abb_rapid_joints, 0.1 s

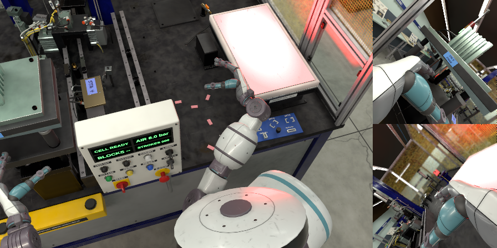R joints 45 -12 64 121 39 -75 27, 624 -530 299, 88 46 -8, 46 -89 2, 119, tips 21 -14 152, 33 129 154, 9 130 155. L joints 28 29 8 124 49 -49 77, 694 258 426, 52 -85 -8, -85 -51 -9, 119, tips 21 13 152, 30 -130 154, 6 -130 154. Torso joints 539. Base. Camera -23 203 1413, 41 -36 -84, -68 -74 -1
T_ROB_R: MoveAbsJ [44.9,-12.4,64.2,121.5,39.1,-75.5,27.4], vmax, fine, tool0;
T_ROB_R: g_MoveTo 119.0;
T_ROB_R: Set_thumb [21.3,-13.6,151.9];
T_ROB_R: Set_index [33.2,129.4,153.7];
T_ROB_R: Set_middle [8.7,130.2,154.5];
T_ROB_L: MoveAbsJ [27.9,28.8,8.3,124.4,49.1,-48.6,76.7], vmax, fine, tool0;
T_ROB_L: g_MoveTo 119.0;
T_ROB_L: Set_thumb [21.3,13.5,151.9];
T_ROB_L: Set_index [29.9,-129.6,153.6];
T_ROB_L: Set_middle [5.8,-130.1,154.5];
Set_torso [538.8];
Set_base [0.0,0.0,0.0];

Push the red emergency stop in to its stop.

T_ROB_R: MoveAbsJ [44.7,-12.3,64.1,121.5,39.2,-75.4,27.6], vmax, fine, tool0;
T_ROB_R: Set_thumb [21.2,-13.5,151.9];
T_ROB_R: Set_index [33.3,127.4,154.2];
T_ROB_R: Set_middle [8.9,130.2,154.5];
T_ROB_L: MoveAbsJ [27.6,28.8,8.4,124.6,49.2,-48.3,76.5], vmax, fine, tool0;
Set_base [-0.1,-0.2,0.0];
